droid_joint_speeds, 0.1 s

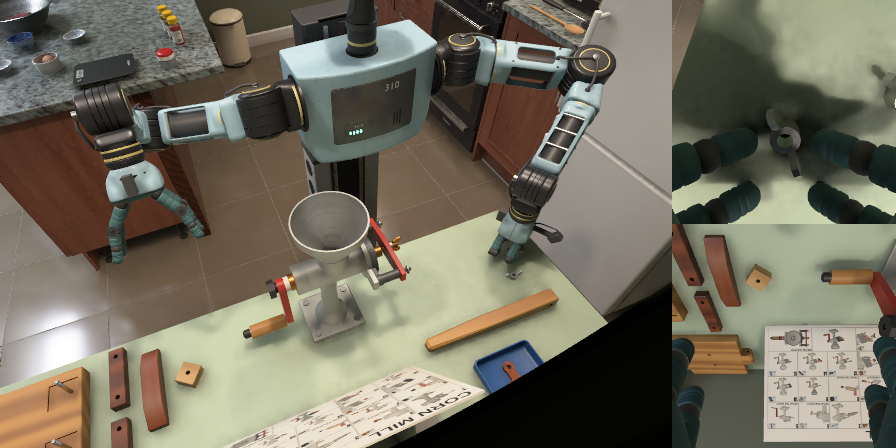R joints 115 122 -72 125 100 -100 -86, 300 -489 292, 50 0 -87, 0 100 0, 112, tips 19 -66 131, 19 66 131, -19 66 131, -19 -66 131. L joints 91 60 -111 118 -100 72 -1, 402 225 -2, 0 0 -100, 49 -87 0, 28, tips 19 22 109, 19 -22 109, -19 -22 109, -19 22 109. Torso joints 700. Base. Camera 835 -348 832, -62 21 -76, 37 93 -5

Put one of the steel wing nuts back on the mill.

[0.00, 0.00, 0.00, 0.00, 0.00, 0.00, 0.00, 0.00, 0.000, 0.000, 0.000, 0.000, 0.000, 0.000, 0.000, 0.000, 0.000, 0.000, 0.000, 0.000, -0.01, 0.00, 0.00, -0.01, -0.01, -0.01, -0.01, 0.75, 0.000, 0.000, 0.000, 0.000, 0.000, 0.000, 0.000, 0.000, 0.000, 0.000, 0.000, 0.000, 0.000, 0.000, 0.000, 0.00]
